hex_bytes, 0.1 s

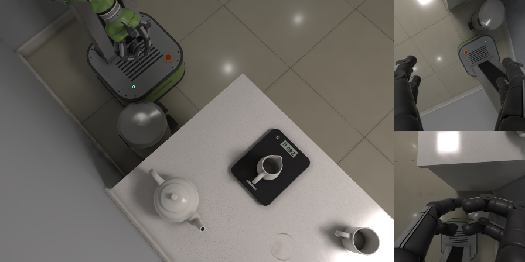R -176 995 497, 43 85 -29, -71 12 -69, 0, tips 0 0 147, 18 11 108, -18 11 109, -18 -11 109. L -24 1066 793, -6 99 -9, -97 -8 -24, 126, tips 18 74 147, 18 -74 147, -18 -74 147, -18 74 147. Camera 2144, -2 97 25, 100 2 0

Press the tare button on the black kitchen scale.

9267A183E80489B78CFFF800800800800800800800800800800800800800800800800800800000800800800800800800800800800800800800
